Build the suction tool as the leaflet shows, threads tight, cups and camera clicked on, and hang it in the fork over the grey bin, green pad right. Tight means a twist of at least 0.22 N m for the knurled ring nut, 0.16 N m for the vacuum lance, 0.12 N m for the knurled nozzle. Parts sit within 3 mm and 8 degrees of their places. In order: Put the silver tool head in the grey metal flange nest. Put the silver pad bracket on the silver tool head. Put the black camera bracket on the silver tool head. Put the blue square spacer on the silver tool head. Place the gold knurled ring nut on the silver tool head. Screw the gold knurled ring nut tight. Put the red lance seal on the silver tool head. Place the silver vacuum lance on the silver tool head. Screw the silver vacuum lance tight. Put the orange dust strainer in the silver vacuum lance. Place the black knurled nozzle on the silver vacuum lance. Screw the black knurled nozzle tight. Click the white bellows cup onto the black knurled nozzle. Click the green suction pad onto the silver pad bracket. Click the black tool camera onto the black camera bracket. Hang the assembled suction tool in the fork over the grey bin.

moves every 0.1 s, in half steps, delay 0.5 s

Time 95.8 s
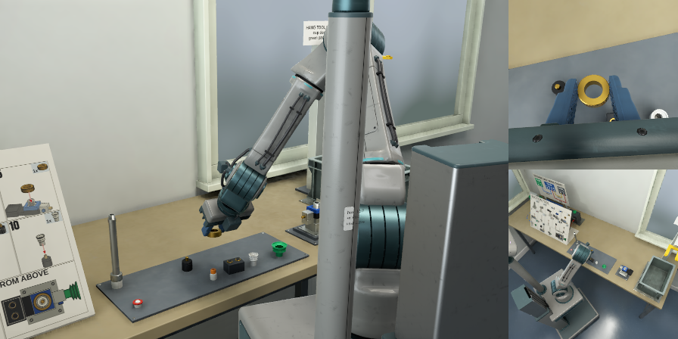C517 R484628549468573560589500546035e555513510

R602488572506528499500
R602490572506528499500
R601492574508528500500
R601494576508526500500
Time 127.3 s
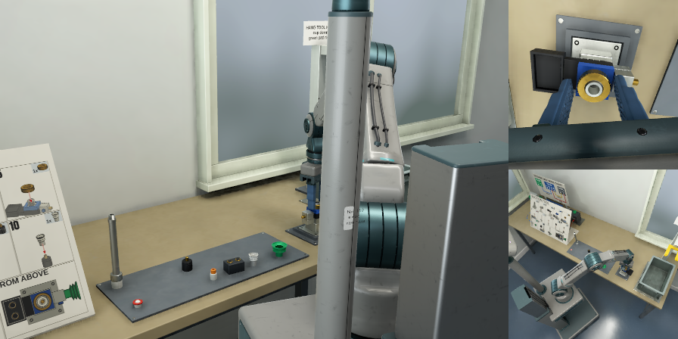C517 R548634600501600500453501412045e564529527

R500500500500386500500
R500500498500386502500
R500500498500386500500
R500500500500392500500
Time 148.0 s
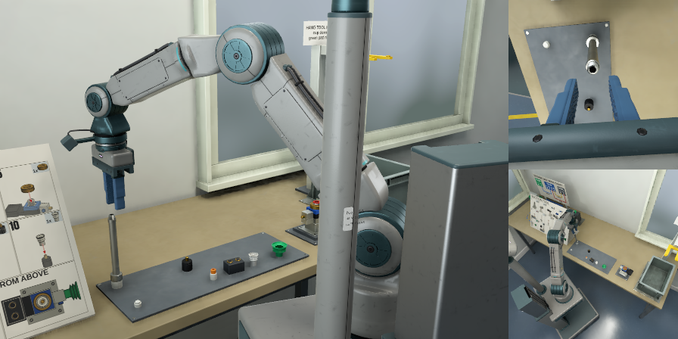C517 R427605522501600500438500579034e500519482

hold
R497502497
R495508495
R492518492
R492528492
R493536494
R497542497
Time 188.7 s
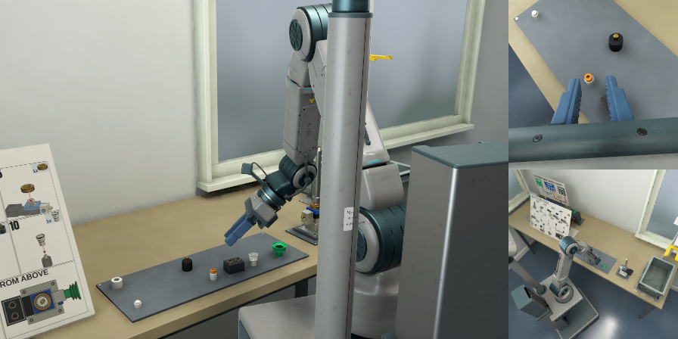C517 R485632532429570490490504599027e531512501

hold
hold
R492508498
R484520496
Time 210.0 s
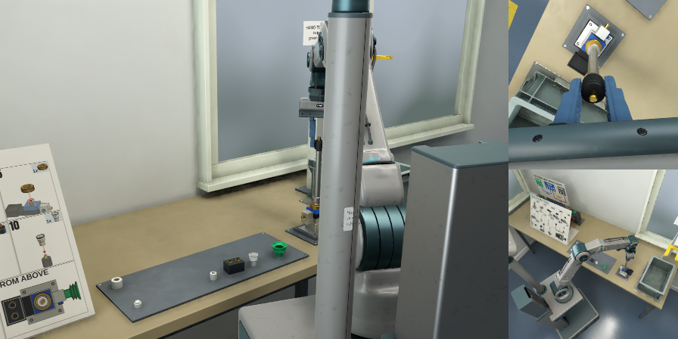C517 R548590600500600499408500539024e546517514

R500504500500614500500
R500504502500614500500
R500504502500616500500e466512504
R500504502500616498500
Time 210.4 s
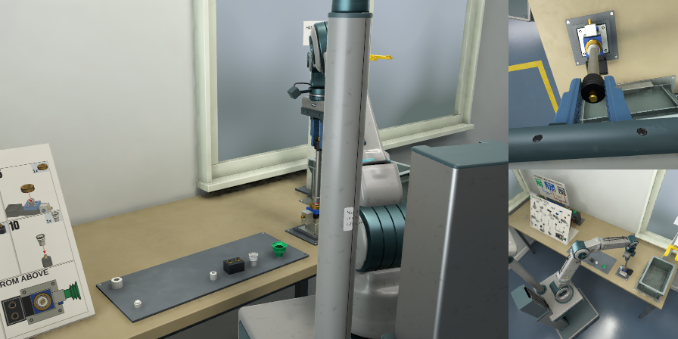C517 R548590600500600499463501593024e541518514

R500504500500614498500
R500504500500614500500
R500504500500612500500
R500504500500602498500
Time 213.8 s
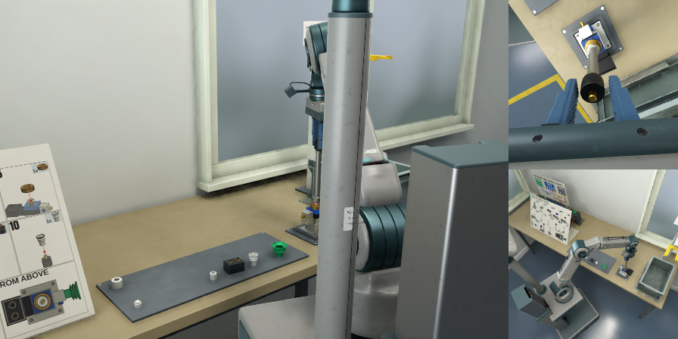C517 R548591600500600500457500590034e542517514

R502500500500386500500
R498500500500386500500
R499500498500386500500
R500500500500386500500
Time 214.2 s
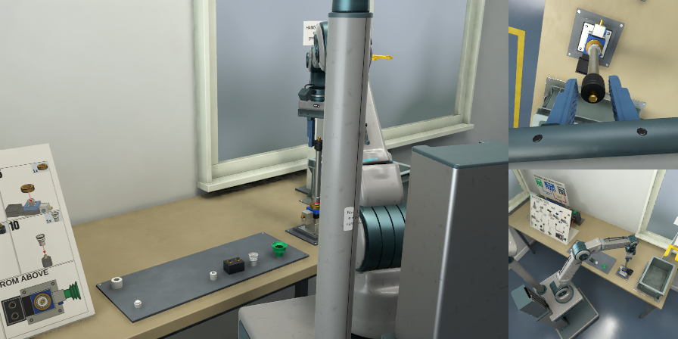C517 R548591600501600499405501533034e547517514

R502500500500386500500
R500500500500386500500
R500500500500386500500
R500500500500386500500
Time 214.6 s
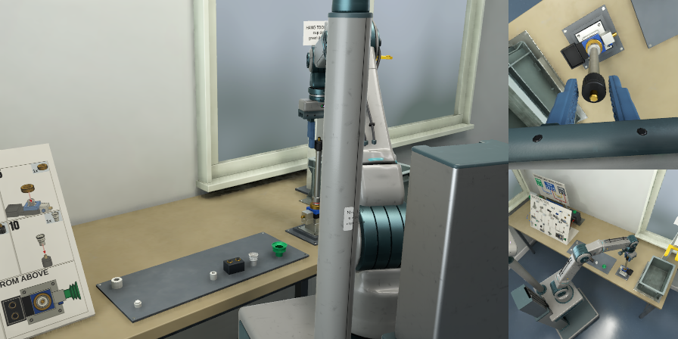C517 R548591600501600500410500456034e551516514

R500500500500386500500
R500500500500386500500
R500500500498386500500
R500500500498386500500
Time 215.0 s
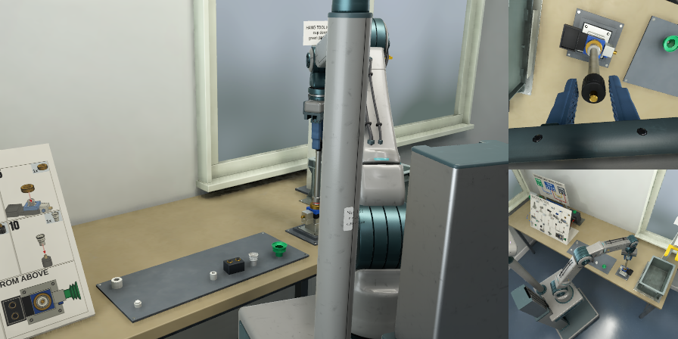C517 R548591600501600500468500405034e556516514

R500500500500386502500
R500500500501386502500
R500500500500392500500
R500500500500404500500
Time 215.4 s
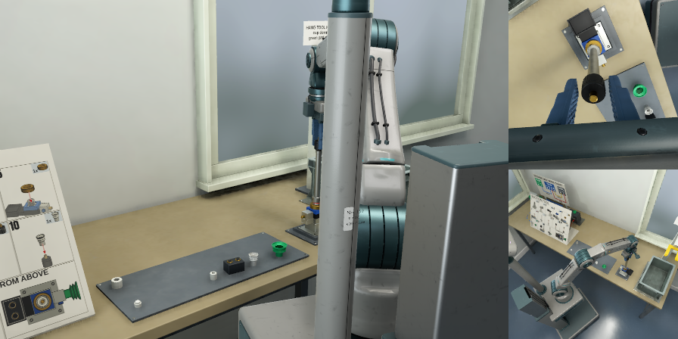C517 R548591600500600500545500410034e560517515

R500500500500432500500
R500500498500466500500
hold
hold
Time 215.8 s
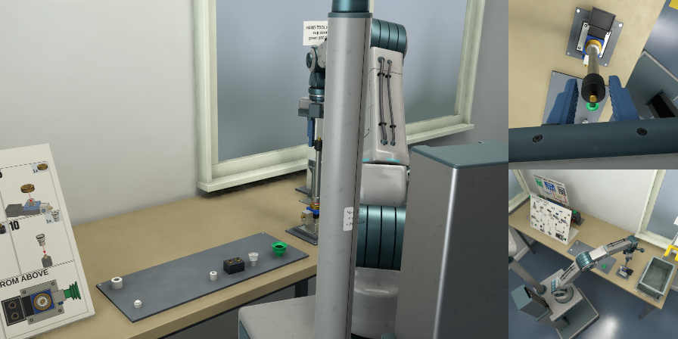C517 R548591600500600500595500468034e565518515

hold
R500498500500500500466
hold
hold
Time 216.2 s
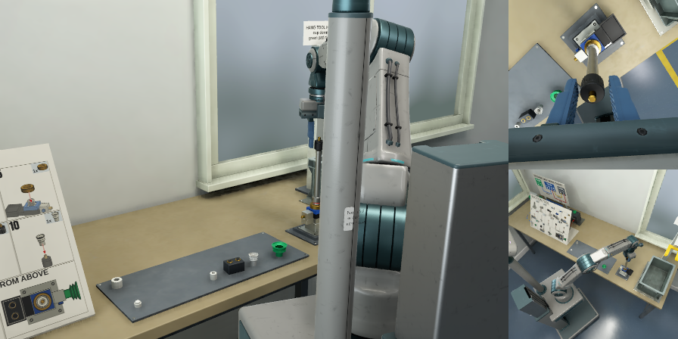C517 R548591600500600500600500508034e567518516

hold
R500500500500506500500
R500500500500532500500
R500500500500562500500
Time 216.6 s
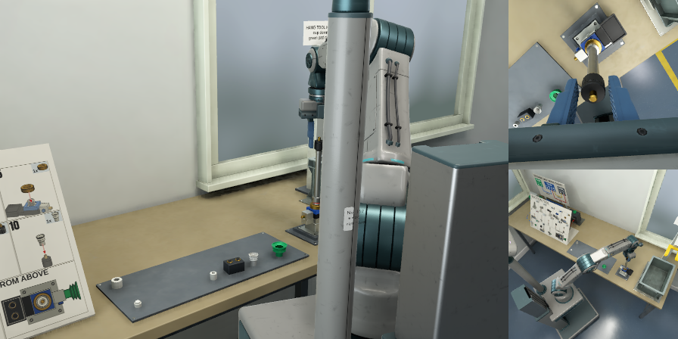C517 R548591600500600500600500508024e566518516

R500500500500588500500
R500500500500604500500
R500500500500612500500
R500500500500614498500
R500500500500614498500
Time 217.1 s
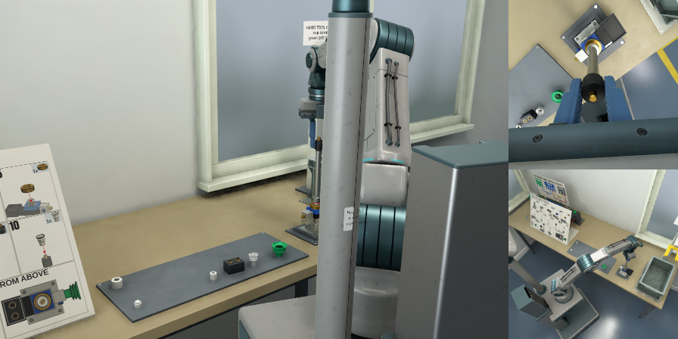C517 R548591600500600499600500494024e565518516

R502500500500614498500
R502500500500614500500
R502500500500614500500
R500500500500614498500
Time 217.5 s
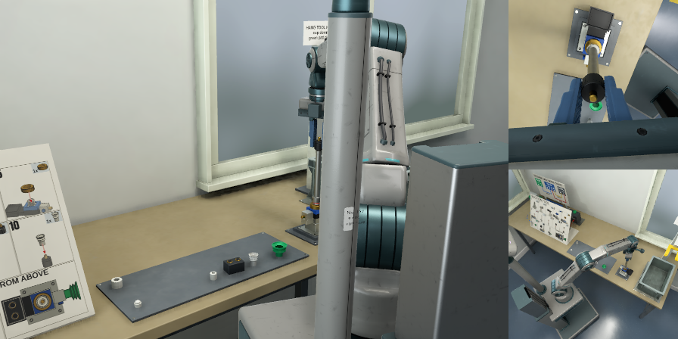C517 R548591600500600500572500430024e561517515

R500500500500616498500
R502500500500616498500
R502500500500614500500
R502500500500614498500
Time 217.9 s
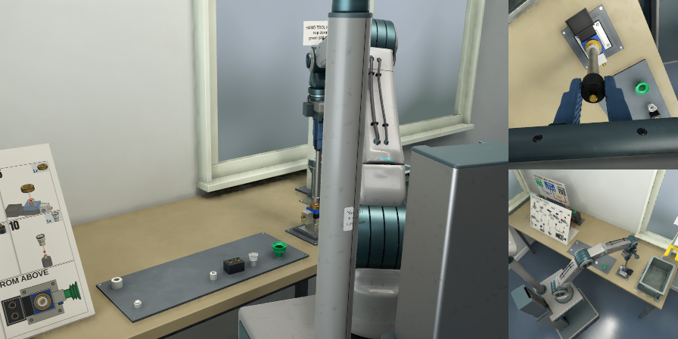C517 R548591600500600500501500400024e557517514

R500500500500614498500
R500500500500614498500
R502500500500614498500
R502500500500614498500
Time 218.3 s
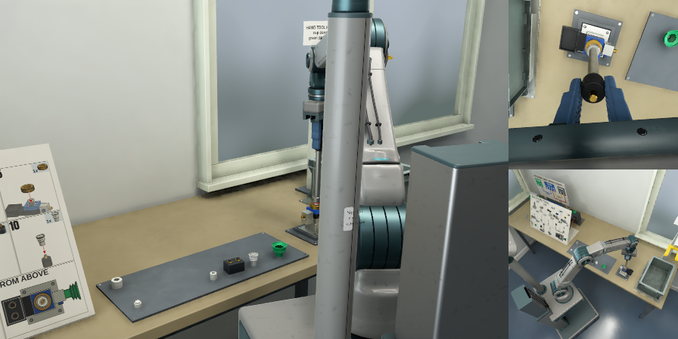C517 R548591600500600500430500429024e552516514

R502500500500614498500
R500500500500614498500
R500500498500614498500
R500500498500614498500e469506501
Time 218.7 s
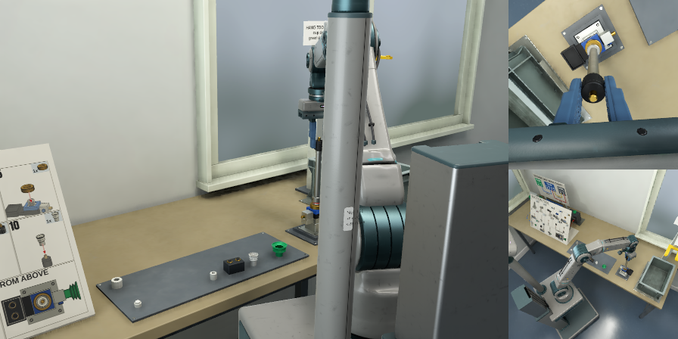C517 R548591600500600499400500500024e548517514

R500500500500614498500
R500500500500614500500
R500500500500614500500
R500500500500614500500
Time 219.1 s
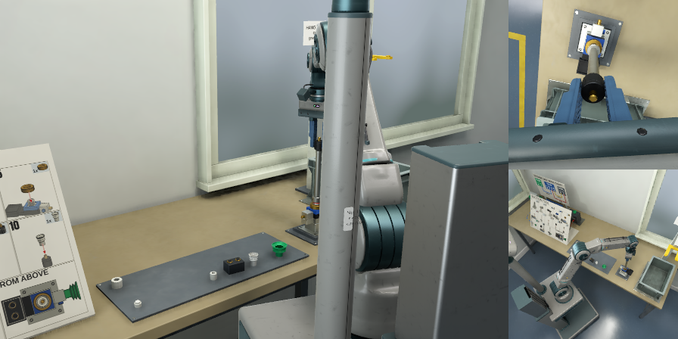C517 R548591600500600499429501571024e543517514

R500500500500614498500
R500500500500614500500
R500500500500614500500
R500500500500614498500
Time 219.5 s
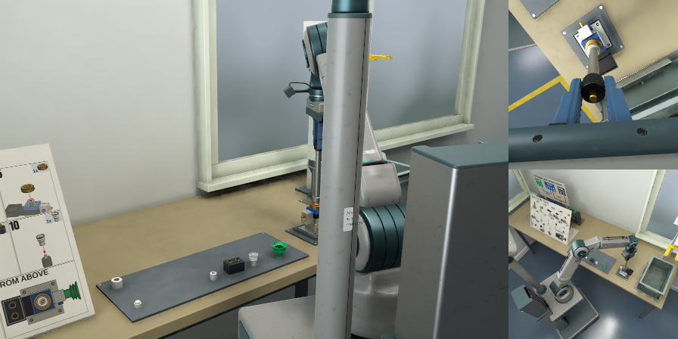C517 R548591600500600499500501600024e538519514

R500500500500612498500
R500500500500602500500
R500500500500584500500
R500500500500552498500
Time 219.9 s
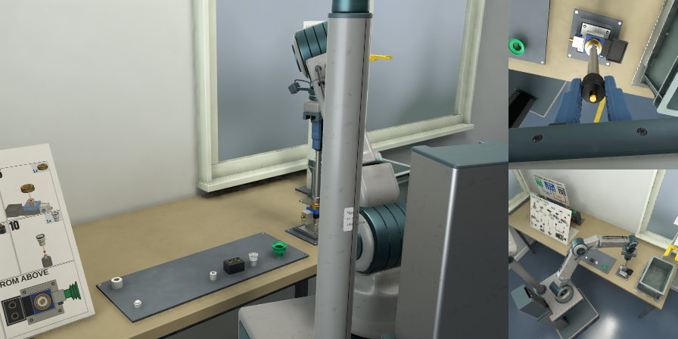C517 R548591600500600499571501571024e533520515

hold
hold
hold
hold
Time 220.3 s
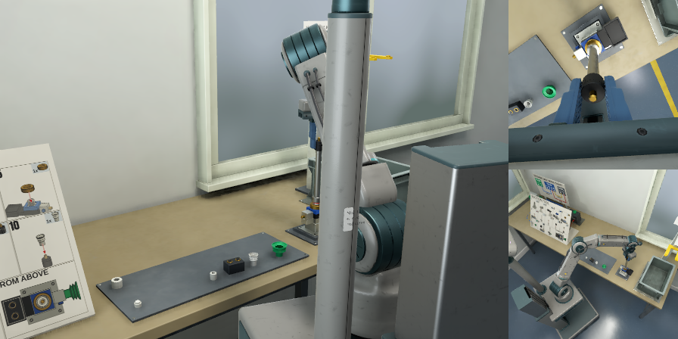C517 R548591600499600500600501505024e529522515

R500500500500500500514
R500500500500500500510
hold
hold
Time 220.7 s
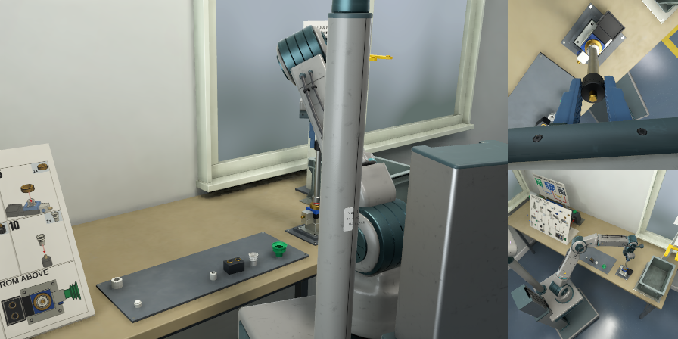C517 R548591600500600500599500489024e528523515

R500500500500484500500
R502500500500454500500
R502500500500422500500
R502500500500402500500
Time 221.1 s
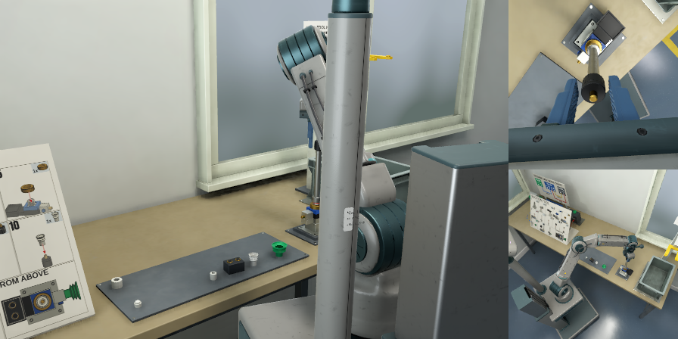C517 R548591600500600500599500489034e528523515

R500498500500390500500
R500498500500386500500
R500498500500386500500
R500500500498386500500
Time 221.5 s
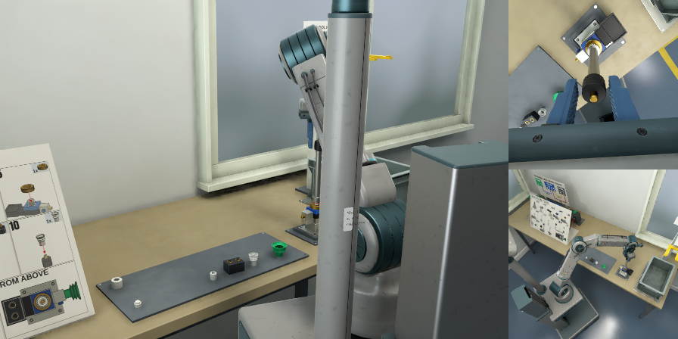C517 R548591600500600500599500517034e530522515

R500500500498386500500
R500500500498386501500
R500498500500386502500
R500498498500386502500
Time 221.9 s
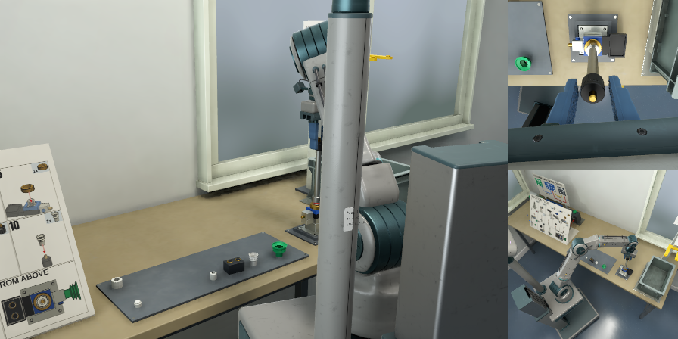C517 R548591600500600500559500581034e535519514

R500500498500386500500
R500500500500386500500
R500500500500386500500
R500500500500386500500
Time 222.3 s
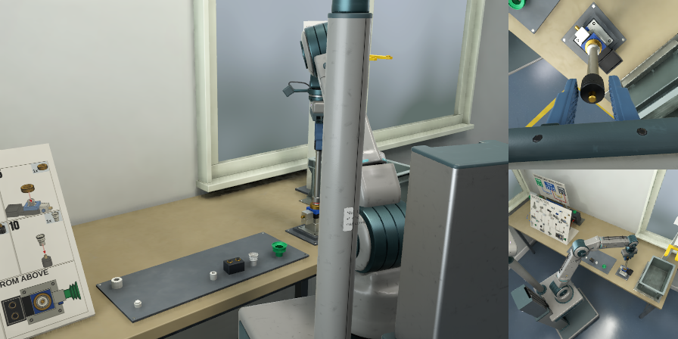C517 R548591600500600499484501599034e540518514

R500500500498386500500
R500500500498386500500
R502500500500386502500
R502500500500386502500
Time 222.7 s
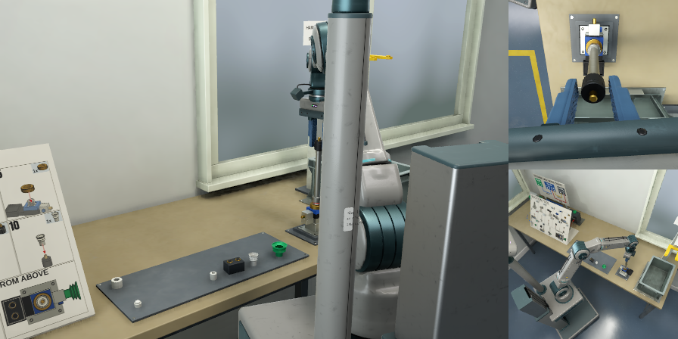C517 R548591600501600499419501558034e545517514

R500500500500386500500
R498500500500386500500
R500500500500386500500
R502500500500386500500
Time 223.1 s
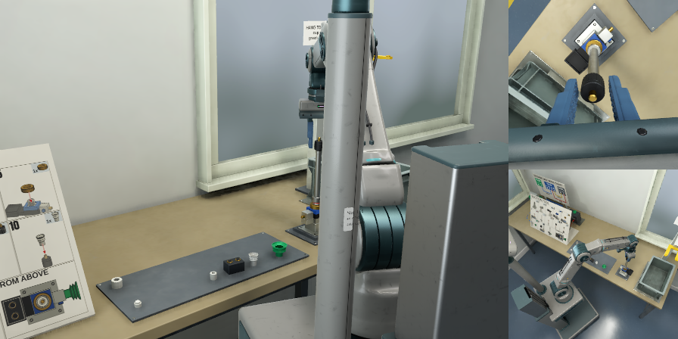C517 R548591600501600499401501483034e549517514

R500500500500386500500
R500500500500386500500
R500500498500386500500
R500500500500386500500
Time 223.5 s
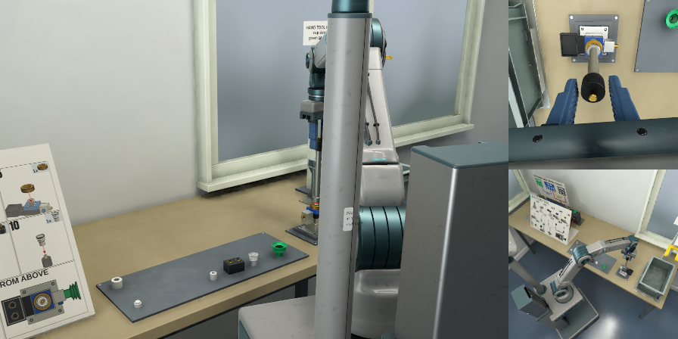C517 R548591600501600500442500418034e554516514

R500500500500386500500
R500500500500386500500
R500500500498386500500
R500500500500386500500e516504504
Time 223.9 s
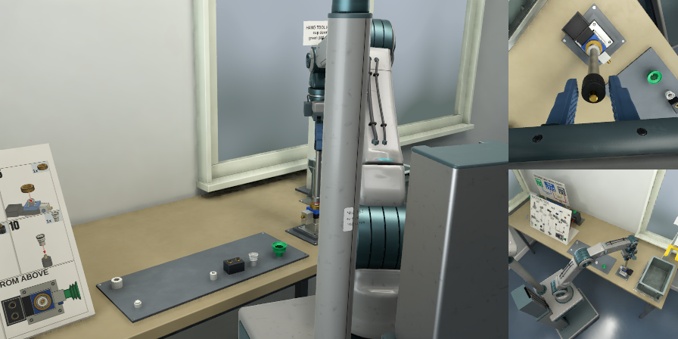C517 R548591600500600500517500401034e558517514

R500500500500392502500
R500500500500406502500
R500500500500432500500
R500500500500466500500
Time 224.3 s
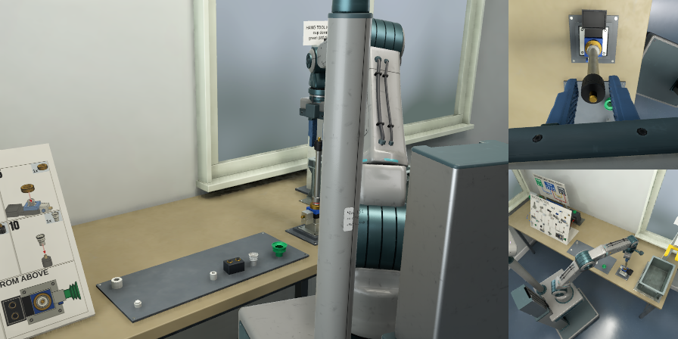C517 R548591600500600500582500443034e563517515

hold
hold
hold
R500500500500500500466
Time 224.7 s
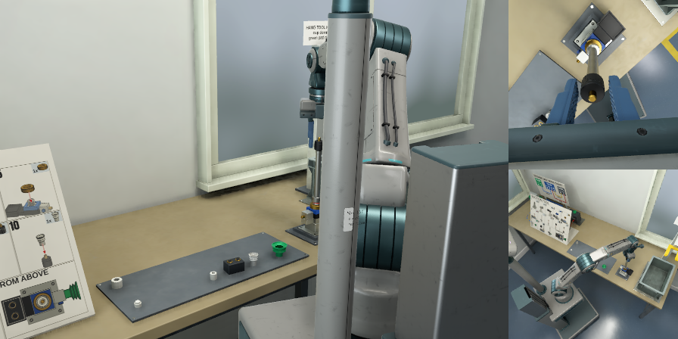C517 R548591600500600500600500499034e565518516

hold
hold
hold
R500500500500516500500
R500500500500546500500
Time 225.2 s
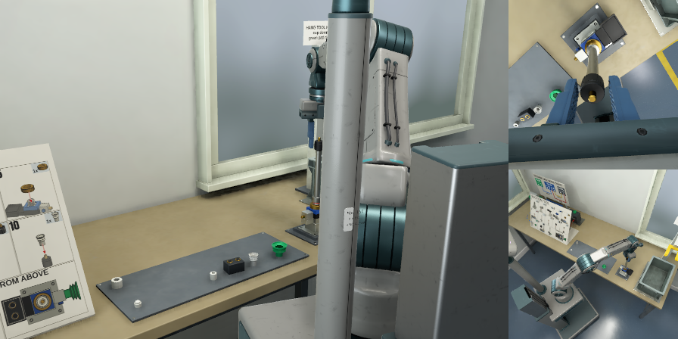C517 R548591600500600499600500508034e566518516

R500502500500578500500
R500502500500600500500
R500502500500610498500
R500502500500614498500
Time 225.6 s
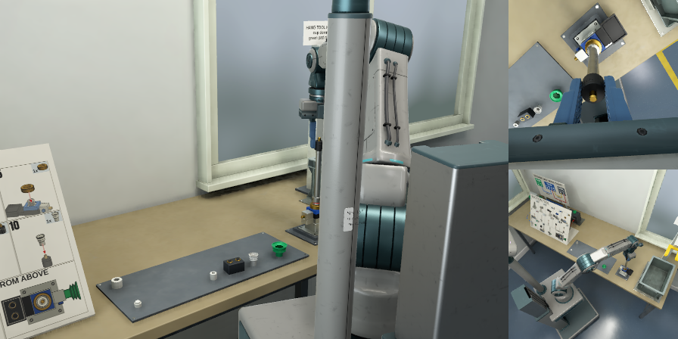C517 R548591600500600499600500507024e566518516

R500502500500614500500
R500502500500614500500
R500502500500614498500
R500502500499614498500
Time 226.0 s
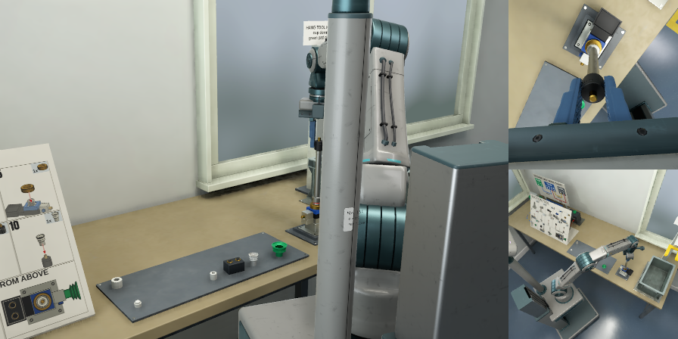C517 R548591600500600500589500454024e562517515

R500502500498614500500
R500502500500614500500
R500502500500614498500
R500502500498614500500
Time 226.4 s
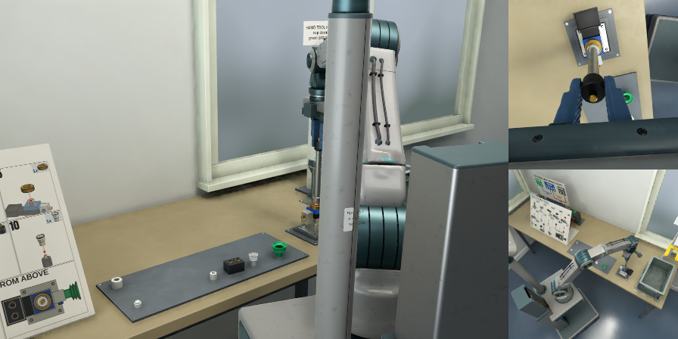C517 R548591600500600500530500405024e558517514

R500502500498616500500
R500502500500616500500
R500502500500614500500
R500502500498614500500
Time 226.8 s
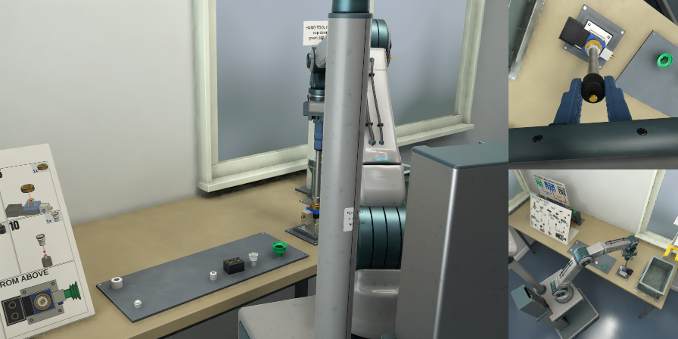C517 R548591600500600500454500411024e553516514

R500502500498614500500
R500502500500614500500
R500502500500614500500
R500502500500616500500
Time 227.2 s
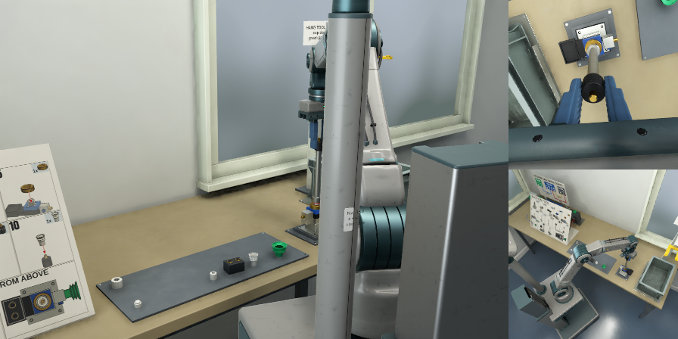C517 R548591600500600500404500471024e549517514

R500502500500616500500
R500502500500614500500
R500502500500614500500
R500502500500614500500
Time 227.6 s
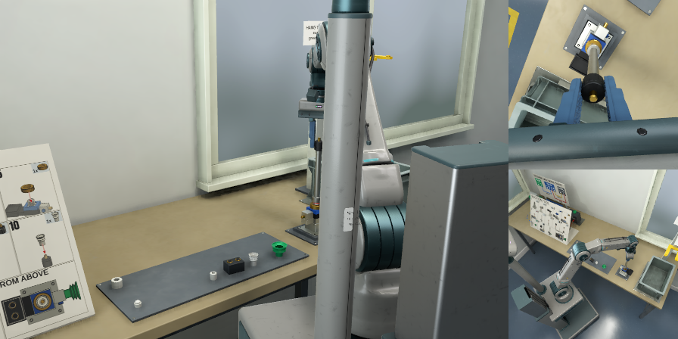C517 R548591600500600500412500547024e545517514

R500502500500614500500
R500502500500614500500
R500502500500616500500
R500502500500616500500
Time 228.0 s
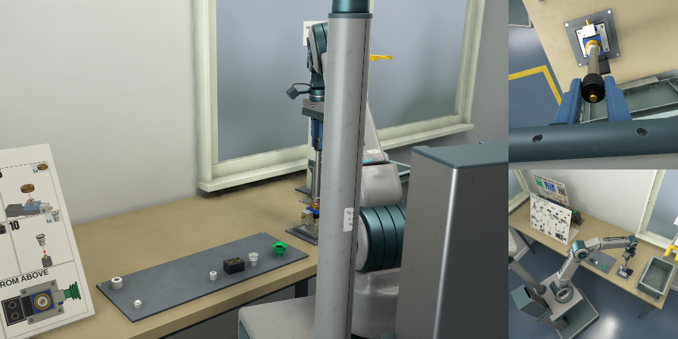C517 R548591600500600499472500596024e540518514

R500502500500614500500
R500502500500614498500
R500502500500608498500
R500502500500594500500
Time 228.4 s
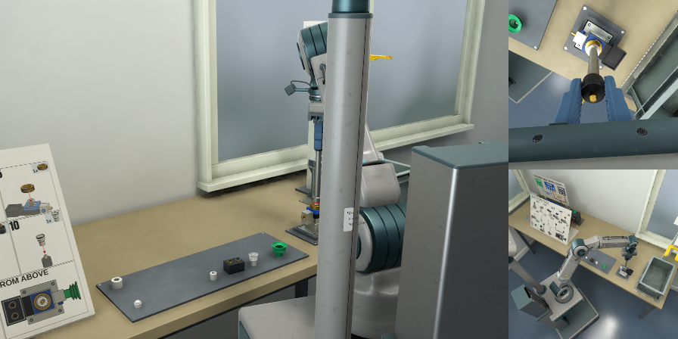C517 R548591600500600500548501588024e535519514

R502502500500568500500
R500502500500534500500
hold
hold
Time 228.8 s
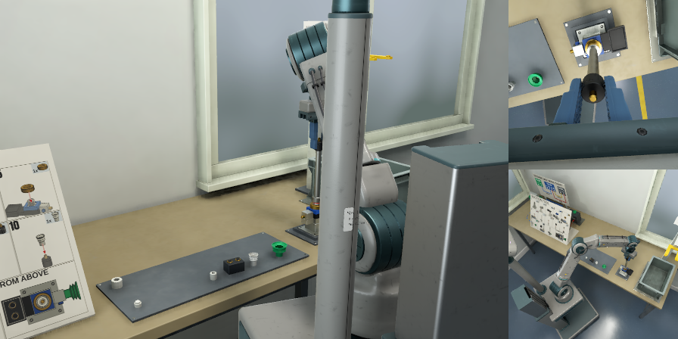C517 R548591600500600500596500527024e530522515

R500502500500500500514
R500502500500500500510
hold
hold
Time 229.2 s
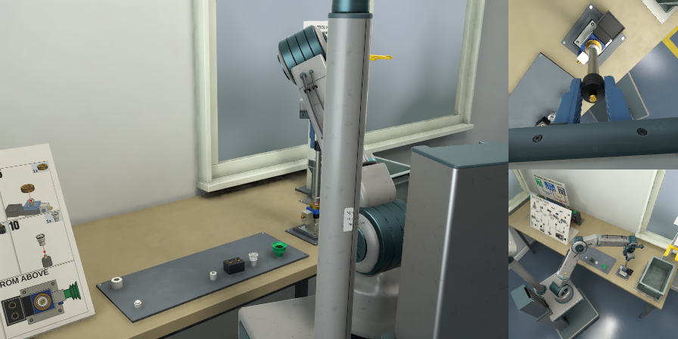C517 R548591600500600500599500488024e528522515

R500498500500494500500
R502498500500470500500
R502498500500440500500
R502500500500410500500
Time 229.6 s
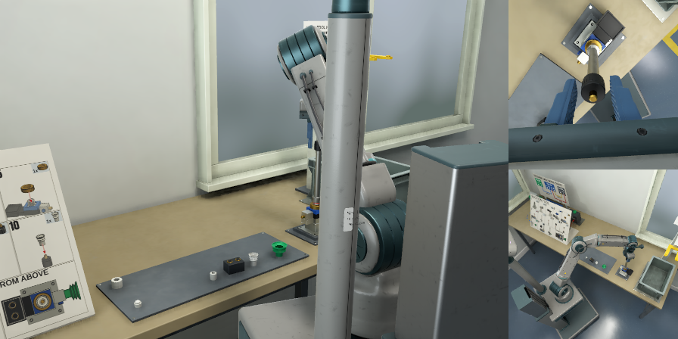C517 R548591600500600500599500488034e528523515

R498500500500394500500
R500498500500388500500
R500498500500386500500
R500498500500386500500
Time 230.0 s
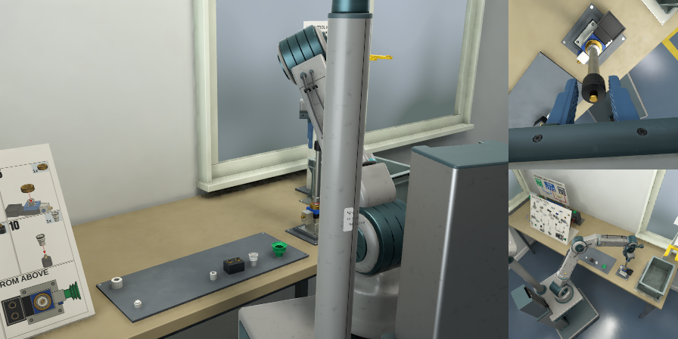C517 R548591600500600500600500501034e530522515

R500500500500386500500
R500500500498386500500
R500500500498384500500
R500500500500384502500
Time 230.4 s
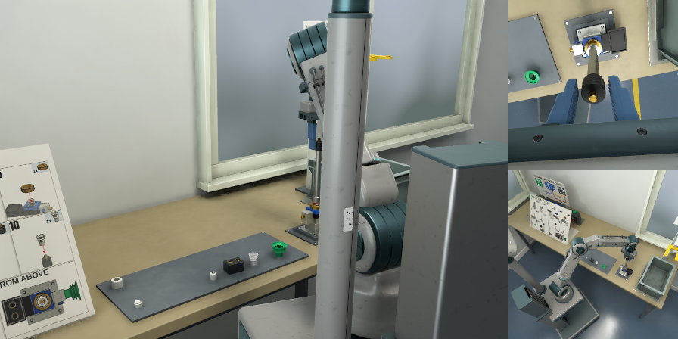C517 R548591600500600500575500567034e535520514

R500500498500386502500
R502500500500386500500
R500500500500386500500
R500500500500386500500
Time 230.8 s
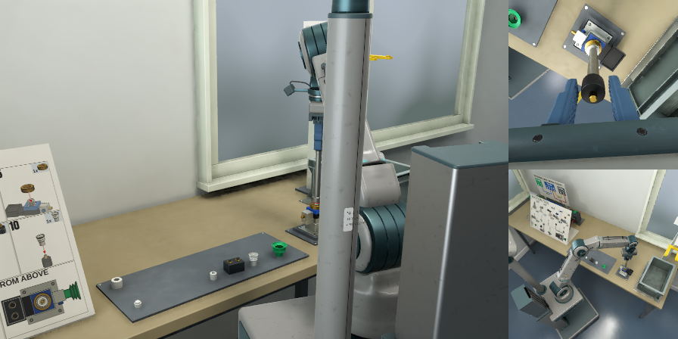C517 R548591600500600499505501600034e539518514

R500498500500386502500e514498501
R500500500498386500500
R500500500498386500500
R500500500500386500500
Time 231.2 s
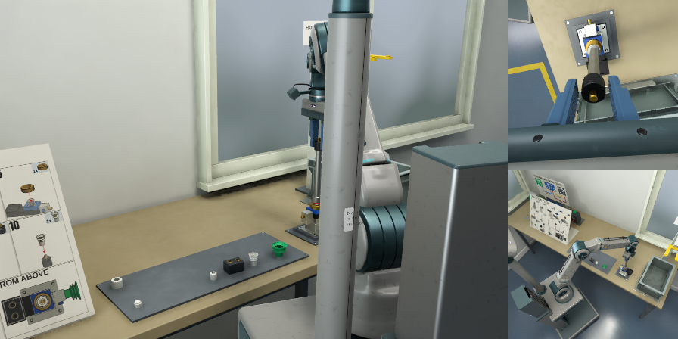C517 R548591600500600499432501574034e544517514

R500498500500386502500
R500500500500384500500
R500500500500384500500
R500500500500386500500
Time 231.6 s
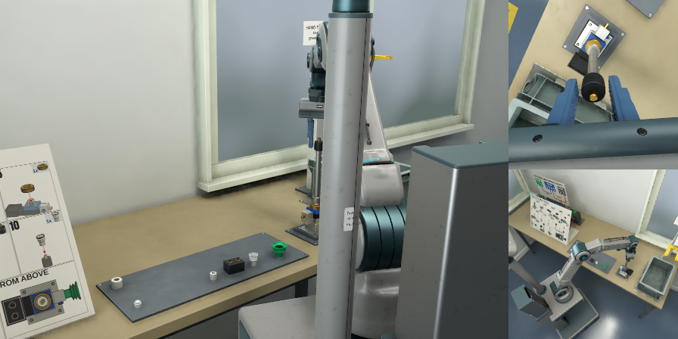C517 R548591600501600499400501504034e548517514

R500500500500386502500
R500502500500386500500
R500500500500386500500
R500500498500386500500
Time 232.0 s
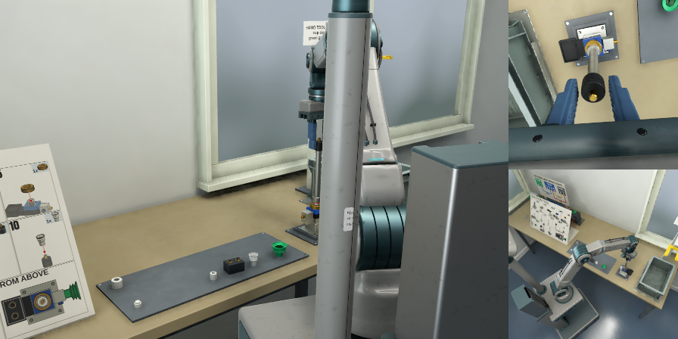C517 R548591600501600500427500431034e552517514

R500500500500386502500
R502500500500386500500
R500500500500386500500
R500500500500386500500
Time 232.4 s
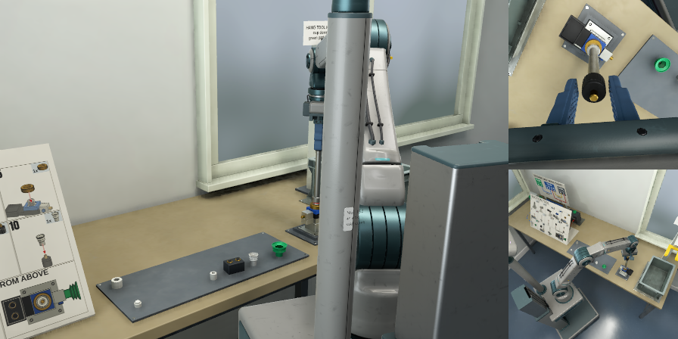C517 R548591600501600500497500400034e557517514

R500500500500388502500
R500500500500398502500
R500500500500416500500
R500500500500448500500
